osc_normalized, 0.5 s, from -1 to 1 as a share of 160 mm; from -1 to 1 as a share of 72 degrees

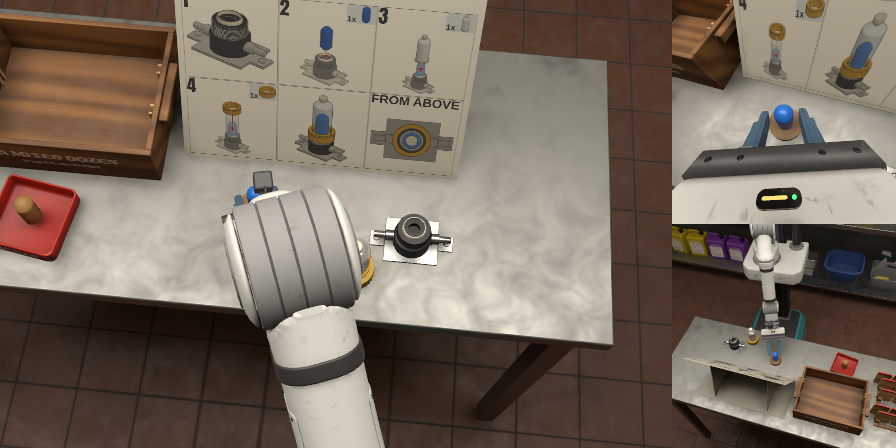R 630 176 59, 71 22 -67, 30 -95 0, 42. Camera 139 58 1192, 37 0 -93, 2 -100 0

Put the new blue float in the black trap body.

[0.066, 0.018, -0.032, 0.000, 0.000, 0.000, 0.24]
